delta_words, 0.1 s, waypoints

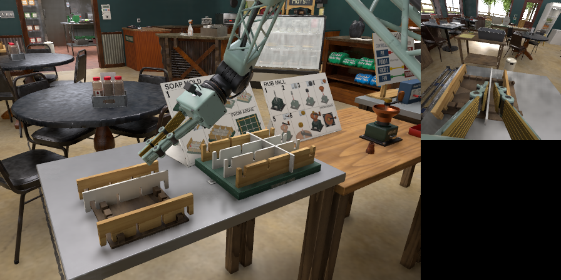R -166 378 803, -70 57 -43, -52 0 85, 16. Base. Camera 510, 0 38 92, 100 -1 0

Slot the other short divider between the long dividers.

R up 1 tipnear 1 B500543499
